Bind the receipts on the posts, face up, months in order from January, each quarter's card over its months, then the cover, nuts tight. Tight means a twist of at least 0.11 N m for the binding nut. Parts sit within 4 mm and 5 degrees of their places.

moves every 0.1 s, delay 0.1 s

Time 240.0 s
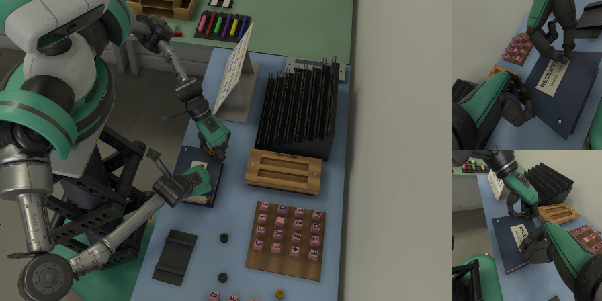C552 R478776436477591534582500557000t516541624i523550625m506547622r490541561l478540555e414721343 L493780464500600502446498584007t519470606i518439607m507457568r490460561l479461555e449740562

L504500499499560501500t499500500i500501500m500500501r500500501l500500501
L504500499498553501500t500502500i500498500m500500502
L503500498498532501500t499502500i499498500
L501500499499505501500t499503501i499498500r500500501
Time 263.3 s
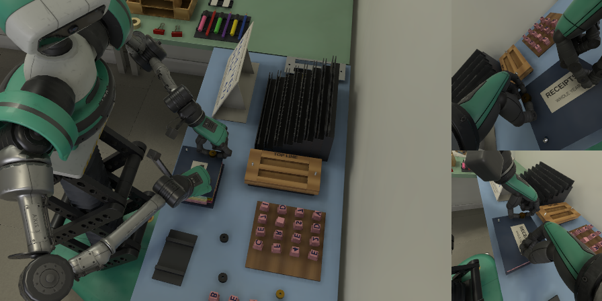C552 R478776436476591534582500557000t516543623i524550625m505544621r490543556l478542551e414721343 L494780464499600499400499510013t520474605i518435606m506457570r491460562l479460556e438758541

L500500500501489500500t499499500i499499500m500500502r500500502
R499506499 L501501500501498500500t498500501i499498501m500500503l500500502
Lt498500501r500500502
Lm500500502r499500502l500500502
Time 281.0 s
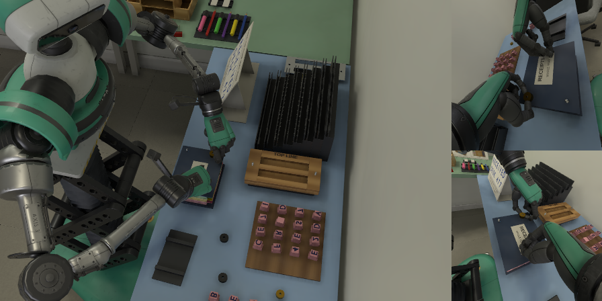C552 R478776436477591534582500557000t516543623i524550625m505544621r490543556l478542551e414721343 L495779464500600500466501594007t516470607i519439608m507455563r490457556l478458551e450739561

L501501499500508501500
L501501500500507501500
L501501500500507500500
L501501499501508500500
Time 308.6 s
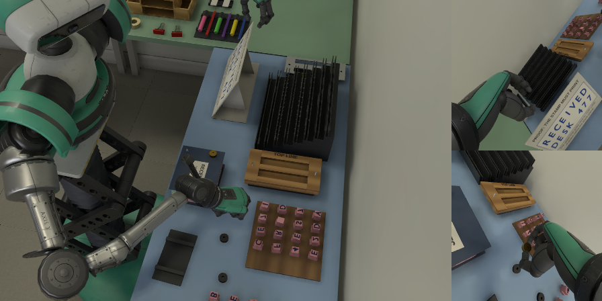C552 R504774416500600500594500534008t518531606i518562607m506545562r490543556l478541551e423722347 L525720548500600500417500556031t515476624i524430626m506430625r490460566l479461560e425672587

R470495548501491500500
R470496548501491501500
R470497548500491500500
R470498549500491500500
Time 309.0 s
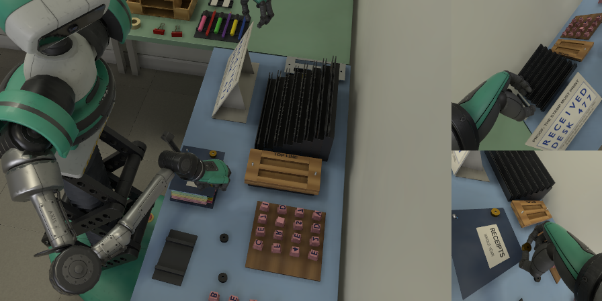C552 R492772436500600500589500546008t518531606i518562608m506545562r490543556l478541551e428727352 L525720548500600500417500556031t515476624i524430626m506430625r490460566l479461560e425672587

R470497548500491500500
R471496548501491501500
R473497544501491501500
R477498536500493500500
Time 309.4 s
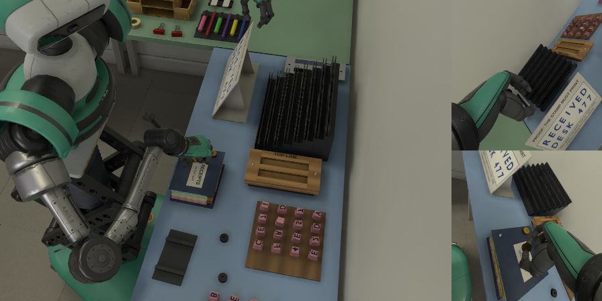C552 R480772456499600500582500557008t518531606i518562608m506545562r490543556l478541551e436734363 L525720548500600500417500556031t515476624i524430626m506430625r490460566l479461560e425672587

R484498524500495500500
R492498512
R498499504
hold
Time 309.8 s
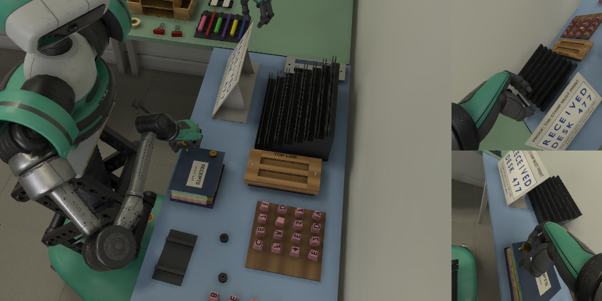C552 R475771465499600500579501562008t518531606i518562608m506545562r490543556l478541551e439736367 L525720548500600500417500556031t515476624i524430626m506430625r490460566l479461560e425672587

hold
R501506501
R502512502
R502514502
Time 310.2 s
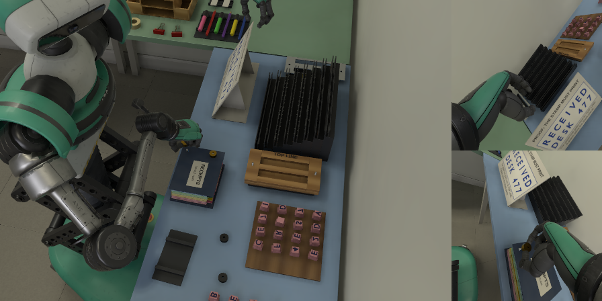C552 R475773466499600500579501562008t518531606i518562608m506545562r490543556l478541551e439736368 L525720548500600500417500556031t515476624i524430626m506430625r490460566l479461560e425672587

R503512501e496507503
R501509501
R500507501
R500505500
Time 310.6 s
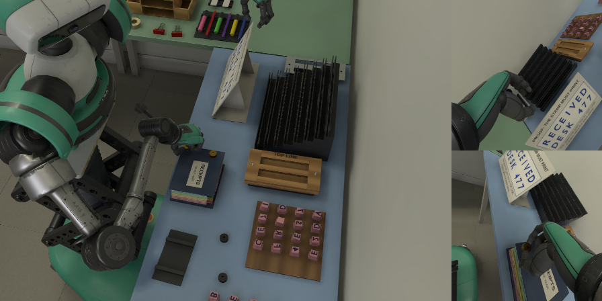C552 R476778466499600500579501562008t518531606i518562608m506545562r490543556l478541551e437739368 L525720548500600500417500556031t515476624i524430626m506430625r490460566l479461560e425672587

R500505500
hold
hold
hold
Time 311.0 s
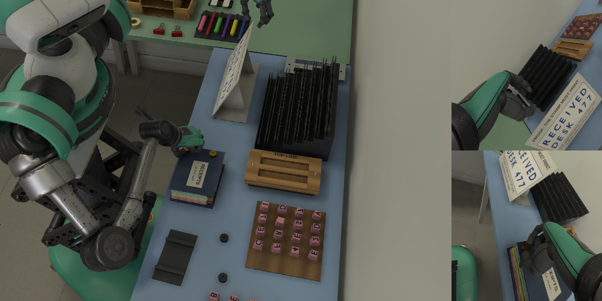C552 R476779466499600500579500562008t517531606i518562607m506545562r490543556l478541551e437739368 L525720548500600500417500556031t515476624i524430626m506430625r490460566l479461560e425672587

hold
hold
R500501501
hold
hold
hold
R500500500
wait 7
Rt501504499i501495498
Rt500501500i500498500
Rt500499500i500501500
R500500500t500498500i500502500
Rt500498500i500502500
Rt500497500i500503500
Rt499497500i499503500
Ri499503500m500499503r500498502l500499502
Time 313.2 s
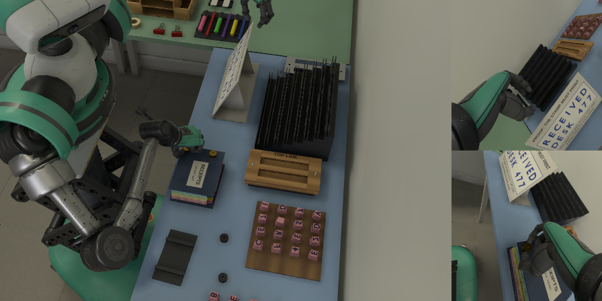C552 R476779466499600500579501562014t517527606i518566608m506545562r490543556l478541551e437739368 L525720548500600500417500556031t515476624i524430626m506430625r490460566l479461560e425672587

Rt500499500m500498507r500499504l501497503
Ri500501500m500498507r500498507l501498505
Rm500499507 L499500498t500497500i500504500m500502500
R500501501500498500500m500500505r500500504 L497504489499504500500t500496500i500506500m500504500
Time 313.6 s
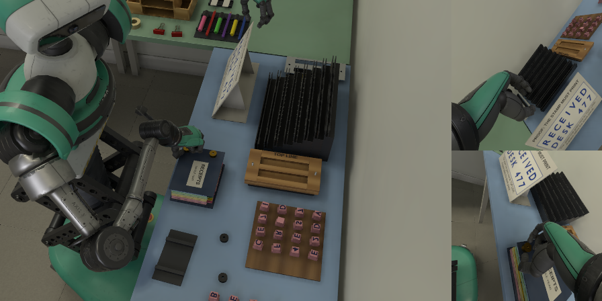C552 R476779466499600500579501562014t517526606i517568608m506543571r490541562l479539556e437739368 L525720548500600500417500556030t515476624i524431626m506430625r490460566l479461560e425672587

R501502502500493499500r500500502l500500502 L494509478498509500500t500496500
R501502501500482499500r500500502 L491514467496515499500t500496500i499506500m500504500
R500501500500472500500l500500502 L489516461495518499500t500496500i499506500m500504500
R500500500500467500500m500500501r500500502e515473489 L488518457495519499500t500496500i500506499m500504500
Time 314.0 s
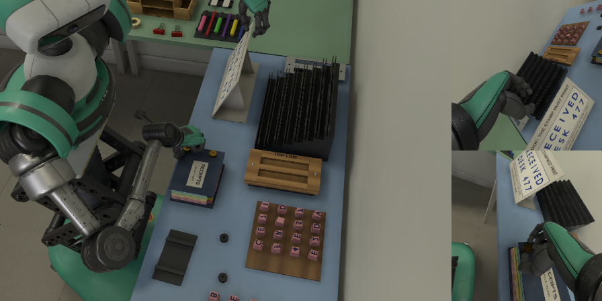C552 R476780467500600499562501578015t517526606i517568608m506543574r490541565l478539558e439735366 L521725536501600496429504570018t515470624i523439626m506435625r490460566l479461560e428677588

R500500500500469500500r500499501e521466491 L488518457495519499500t500497500i500506499m500504500
R501500500501481500500 L488518457495519499500t500496500i500505500m500504500
R500500500 L488518457495519499500t500496500m500504500
L488518457495519499500t500496500i500504500m500504500
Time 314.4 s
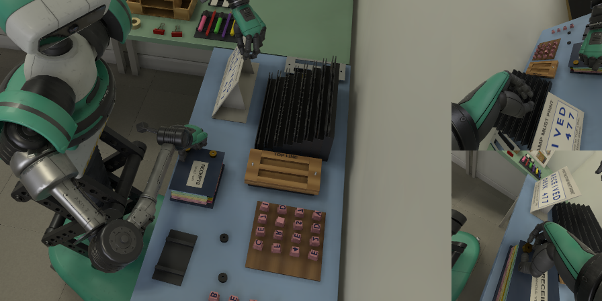C552 R476780467500600500538500593015t517526606i517568608m506543574r490540566l478539559e444726364 L517733518500599489451510587008t515466624i524445625m506441625r490460566l479461560e435688588

L489517457495519499500t500496500i500505500m500504500
L489517457495519499500t500496500m500504500
L489518457495519499500t499496500m500504500
L489518457495519499500t499496500m500504500
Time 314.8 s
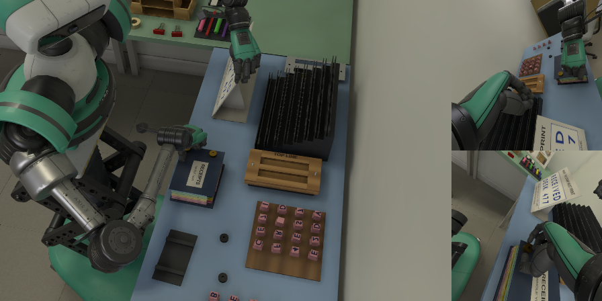C552 R476780467500600500538500593015t517526606i517568608m506543574r490540566l478539559e444726364 L512740500498598482476517596000t515461624i524449626m506446625r490460566l479461560e445706583

L489518457495519499500t500497500m500502500
L489517457495519499500t501492497i499504498m500503498r500500499l500500499
L488518457495519499500t502481492i497509496m500508496r500500497l500500497
L488518456495519499500t504472486i496514493m499512493l501500497
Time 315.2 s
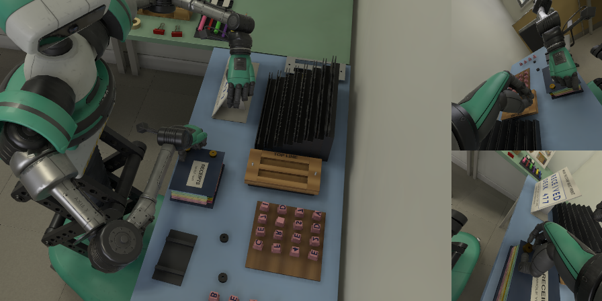C552 R476780467500600500538500593015t517526606i517568608m506543574r490540566l478539559e444726364 L507747482493597477504524597000t515457623i523450625m506449624r490460565l479461559e454721572

L489518457495519499500t503482492i497510496m499508496r500500497l501499497
L489517457495518499500t501492497i498505498m499503499r500500497l501499497
L489518457495518499500t500501500i499500500m500499501r500500497
L489519456495519499500t500501500r500500497l500500498
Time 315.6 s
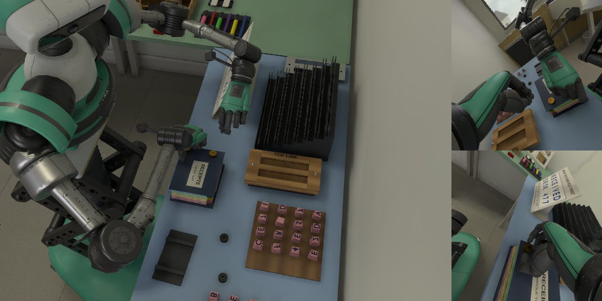C552 R476780467500600500538500593015t517526606i517568608m506543574r490540566l478539559e444726364 L502755463487595472529530591000t515457623i523450625m506449624r490460561l479460555e463731558

L488521457496518499500m500499500r500499498l500499498e517514461
L487528460497513499500l500499499e510513467
Rt500499500 L486533466498508499500r500499500l500500501e503514474
L487531475m500501500
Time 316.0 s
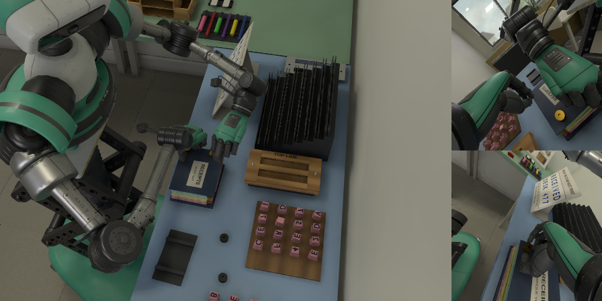C552 R476780467500600500538500593015t517526606i517568608m506543574r490540566l478539559e444726364 L496766447482594471547534581000t514458623i524449625m506448625r490459559l479459553e468737543

L491522484
L495512493
Rt500501500 L498504498499500500500t501498499i500502499
L500500500r500500501
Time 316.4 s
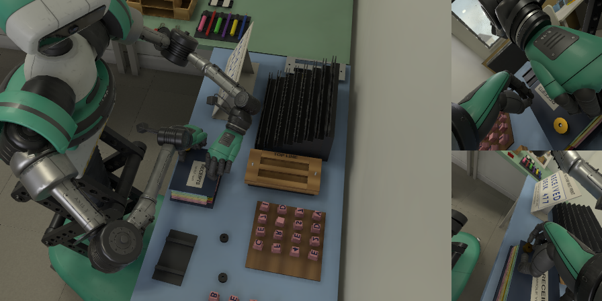C552 R476780467500600500538500593015t517525606i517568608m506543574r490540566l478539559e444726363 L494773442482594471548534581000t515458623i524450625m506449625r490459560l479460554e467740540

Lt501497500
hold
hold
L500499500
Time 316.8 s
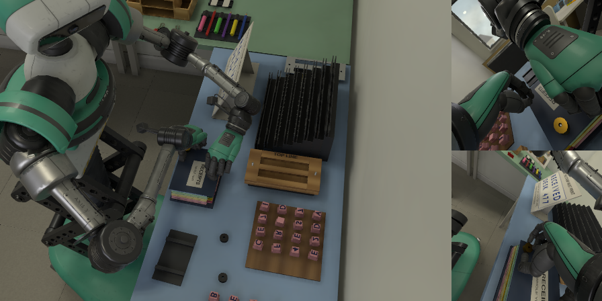C552 R476780467500600500538500593015t517526606i517568608m506543574r490540566l478539559e444726363 L494772442482594470548534581000t515457624i524449625m506448625r490459561l479460554e467740540

hold
L500499500
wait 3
L500502500
L500507500
L500510500
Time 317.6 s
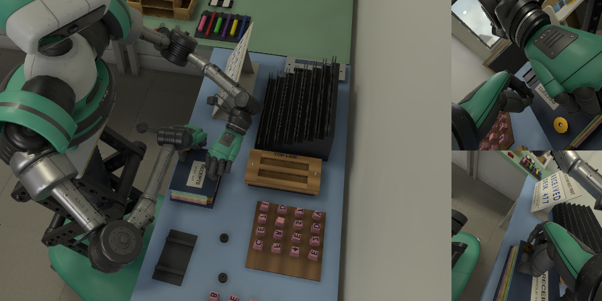C552 R476780467500600500538500593015t517526606i517568608m506543574r490540566l478539559e444726363 L494773442482594471548534581000t515457624i524449625m506448625r490459561l479460554e466740540

L500509500
L500508500
L499508500t502488495i497508497m500506497
Lt503478489i496514494m500512493r499499499
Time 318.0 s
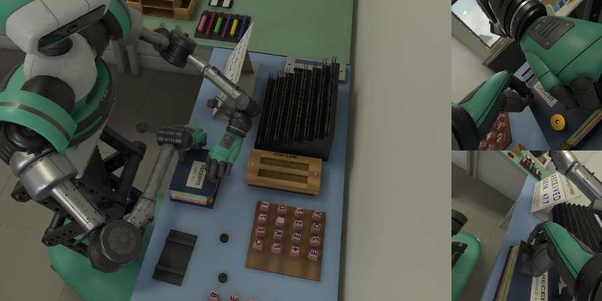C552 R476780467500600500538500593015t517526606i517568608m506543574r490540566l478539559e444726364 L494775442482594470548535581000t515454623i524448626m506448625r490459561l479460554e466741539

L499506500t504475487i495516493m499514492r500499498l500499498
Lt503477487m498513493r500499497
Lt501486493i495508497m496508496l500499498
Lt502486492i495508496m499508495r500499497l500499498
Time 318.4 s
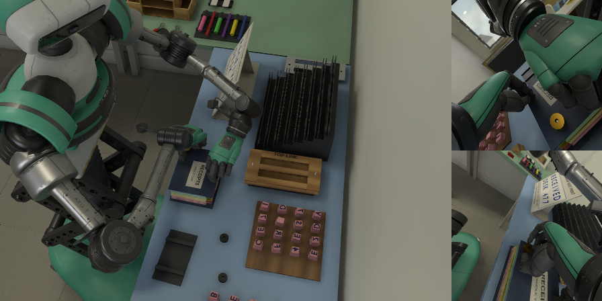C552 R476780467500600500538500593014t517526606i517568608m506543574r490540566l478539559e444726363 L494776442482594470548535581000t516446619i526453624m504454622r490458558l478459552e466741539

R501500500t500504500e503495500 L500505501t503486491i494510495m501506496l500499498
R502500500e505492500 L500506500t503485491
R502500500499510500500e504495501 L500507500t503485492i495512494r499499499
R501500500499528501500t500500499i500498499 Lt503486492
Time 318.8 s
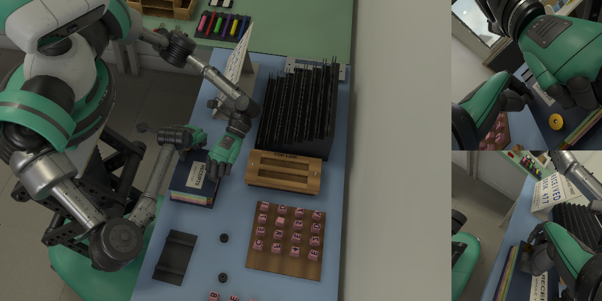C552 R476780467500600499542501591012t517528606i517568608m506543574r490540566l478539559e445724364 L494776442482594470548535581000t515445619i522452624m504455620r490457556l478458551e466741539

R500500499500541501500t501503498i501495498m500500497r500501498l501501499
R500500499500548500500t501507497i501491496r500500497l501500497 Lt503489493i499512495m500503499
R501500497499552500500m500500497r500500497l501500497 Lt502496497i501508498m500497503r500499498l500499498
R501500496499555500500t501505499m500500497r500500497l501500498e517510533 Lt500505501i500503500m501494505
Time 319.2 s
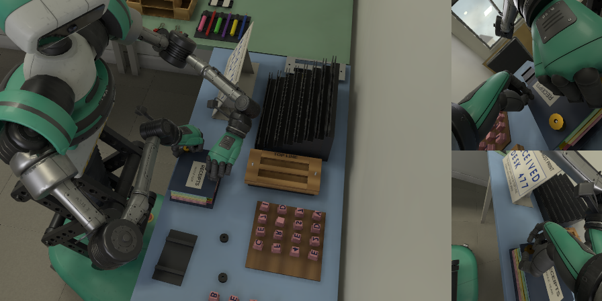C552 R475780468499600500587501549011t517530605i518569608m506543571r490540563l479539557e443735371 L494776442482594470548535581000t515443617i526453624m504457620r490456555l478457550e466741539

R502500494499548500500m500500497r500500497l500500498e527494532 Lt499513504i499497501m501492505
R504499494499527499500i500494498m500500497r500500497l500500498e519491519 Lt498512505m501492505r500501502l501501502
Rt499505498i500497500m500500497r500500497l500500498 L499507499t497511504r500502504l501502504
Rt499506498i500497500m500500497r500501497l500501498 L499507499i500499500r500502504l501502504
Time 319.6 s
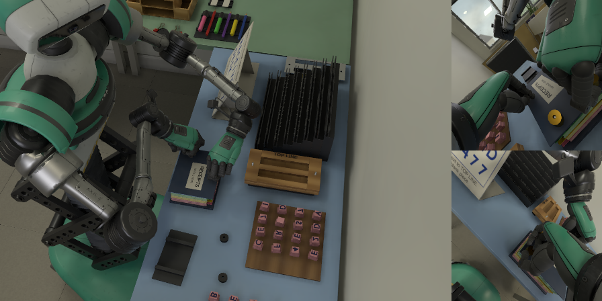C552 R475780467500600500600500508005t519531605i519560605m506543567r490540560l479539554e450733379 L494776443482594470548535581000t516447619i526451625m505458620r490457556l478458551e466741539

Rt499507498i500497500m500500497l500501498 Lt496510502m500490505r500501503l501501503
Rt499507498i500496500m500500497r500501498 Li501498500r500500502l501501502
R501500499500500500500m500501498l500501499 Lt495510503m500490506
Rr499501499l500501499 Lt495510503i502498501r500500501
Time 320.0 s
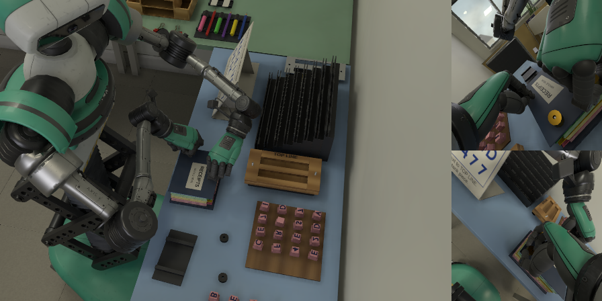C552 R475780467500600500600500508002t519534606i519557606m506544564r490541557l478541552e450733379 L494776442482594470548535581000t516448618i526451625m505459619r490458560l479460554e466741539

Rt499507498i501496499m500501499 Lt494510502i502497501
Rm500501499r499501499l500501499
Rr500501499 Lt494510502m499489507
R501500499 Lt493510502i502497501m499489507
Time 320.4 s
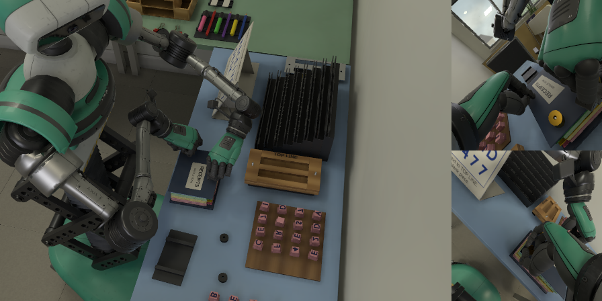C552 R475780467500600500600500508000t520536606i519556606m506545563r490542556l478542551e450734379 L494776442482594470548535581000t516449617i527451625m505460619r490458560l479460554e466741539

Ri500498499 Lt493510502i502496501
R501500499t499505498i500497499r500501500
hold
Ri500498499
Rt499501500i500499500
Rt500499500i500501500r500499500
Rt500498500i500502500
Rt500498500i500503500
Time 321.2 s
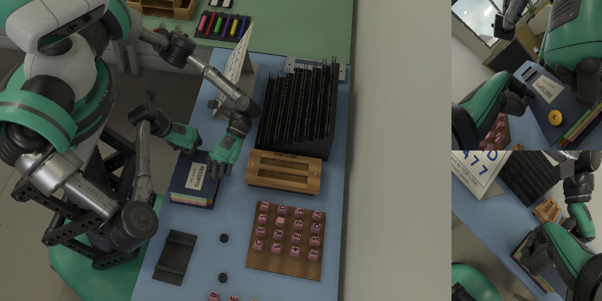C552 R475780467500600500600500508000t520537606i519556606m506545562r490543556l478542551e450734380 L494776442482594470548535581000t516450616i527451625m505460619r490458560l479460554e466741539

Rt500497500i500503500
Rt499494501i499506500m500500501r500500501l500500501
Rt498490502i499509501m500499505r500499504l500498504
Rt497489502m500498507l500499503 Lm498487508
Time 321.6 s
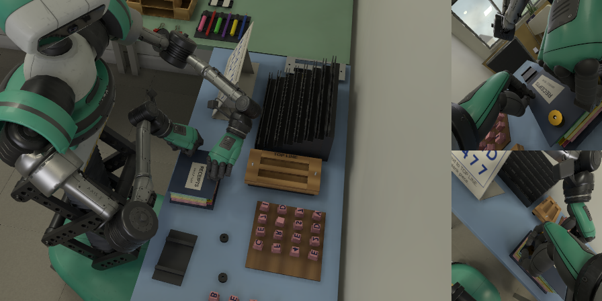C552 R475780467500600500600500508007t520532606i518561606m506545563r490542557l478542551e450734379 L494776442482594470548535581000t516450616i527451625m505460619r490458560l479460554e466741539

Rt496491501i499504501m500498508r500499506l500499504
Rt497494499m500500506l500500503
R502500497500498500500m500501504r500499505l500500503
R504500495500494500500t500502499i500501500r500500502l501500502e505487491 Lt494509503
